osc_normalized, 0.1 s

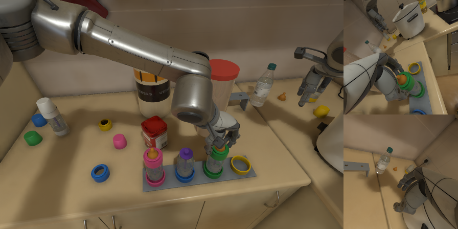R 515 -496 224, 0 0 -100, 70 -71 0, 45, tips 14 20 134, 26 81 136, 7 82 135, -11 44 71. L 421 -196 140, 0 0 -100, -40 92 0, 52, tips 13 -16 134, 26 -85 135, 7 -84 135, -11 -46 61. Base. Head -8 42. Camera 139 -14 547, 73 -10 -67, -14 -99 0

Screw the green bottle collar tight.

[-0.002, -0.001, 0.000, 0.000, 0.000, 0.000, 0.13, 0.000, 0.000, 0.000, 0.000, 0.000, 0.000, 0.000, 0.000, 0.000, 0.000, 0.000, 0.000, -0.004, -0.002, 0.028, -0.001, 0.001, 0.299, -0.25, 0.000, 0.013, 0.000, -0.005, -0.010, 0.000, 0.000, -0.009, 0.000, 0.000, 0.000, 0.019, 0.000, 0.000, 0.000, 0.000, 0.000]
